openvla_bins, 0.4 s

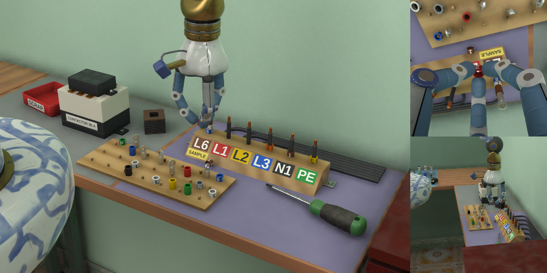R -6 -34 953, -1 88 48, -26 -46 85, 11, tips 0 -14 146, 12 7 146, -11 6 147. Base. Camera 1243, 1 -88 -48

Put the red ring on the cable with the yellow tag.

186 120 138 128 132 130 14 128 128 128 128 128 128 128 128 128 128 128 128
